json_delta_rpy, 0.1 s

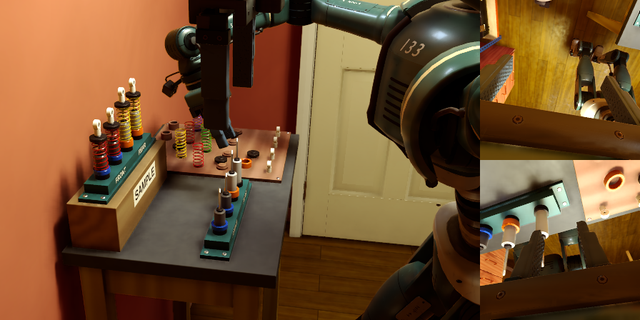R 438 -169 110, -41 2 -91, -7 -100 1, 42. L 316 366 388, 0 0 -100, 0 -100 0, 110. Base. Camera 218 835 547, 17 -89 -43, -98 -19 1

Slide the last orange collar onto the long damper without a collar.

{"right": {"position": {"x": -4.7, "y": -20.2, "z": -9.2}, "rotation": {"roll": 0.0, "pitch": 0.0, "yaw": -0.9}}}
